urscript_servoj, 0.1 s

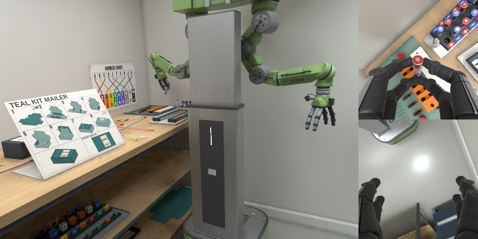R joints 98 -44 65 77 138 122 67, 40 -478 37, 0 0 -100, 89 -46 0, 126, tips 18 -74 147, 18 74 147, -18 74 147, -18 -74 147. L joints 77 -10 64 61 80 -141 40, 281 599 177, 42 -3 -91, -55 -80 -23, 11, tips 18 12 146, 18 -15 146, -18 -5 145, -18 5 145. Torso joints 817. Base. Camera -1335 -569 370, 82 54 -22, 54 -84 -5
servoj([1.7139, -0.7712, 1.1428, 1.3467, 2.4054, 2.1308, 1.1749]) # right
rq_move(0) # right
set_thumb([0.018, -0.074, 0.147]) # right
set_index([0.018, 0.074, 0.147]) # right
set_middle([-0.018, 0.074, 0.147]) # right
set_ring([-0.018, -0.074, 0.147]) # right
servoj([1.3402, -0.1767, 1.1210, 1.0686, 1.4036, -2.4544, 0.7067]) # left
rq_move(233) # left
set_thumb([0.018, 0.012, 0.146]) # left
set_index([0.018, -0.015, 0.146]) # left
set_middle([-0.018, -0.005, 0.145]) # left
set_ring([-0.018, 0.005, 0.145]) # left
set_torso([0.817])
set_base([0.000, 0.000, 0.0000])

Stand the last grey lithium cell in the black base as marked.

servoj([1.7139, -0.7709, 1.1433, 1.3459, 2.4049, 2.1317, 1.1745]) # right
servoj([1.3969, -0.3619, 1.2389, 1.0608, 1.5817, -2.4232, 0.8559]) # left
rq_move(255) # left
set_thumb([0.018, -0.017, 0.128]) # left
set_index([0.018, 0.027, 0.118]) # left
set_middle([-0.018, 0.033, 0.116]) # left
set_ring([-0.018, -0.033, 0.116]) # left
set_base([0.000, 0.000, -0.0002])
